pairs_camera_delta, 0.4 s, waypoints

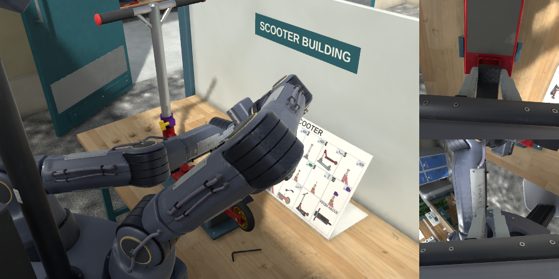R 39 6 1029, -60 45 66, 58 82 -2, 14. L 46 161 1313, 5 84 54, 84 -33 44, 35. Base. Camera 1723, -5 -84 -54

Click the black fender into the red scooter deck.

R: rotation rx=-0.1 ry=+0.0 rz=+0.0 | L: position x=+0 y=+10 z=+7 rotation rx=+0.3 ry=-0.7 rz=+0.1 grip=-35 | base forward=+0 left=+0 turn_left=+0.0
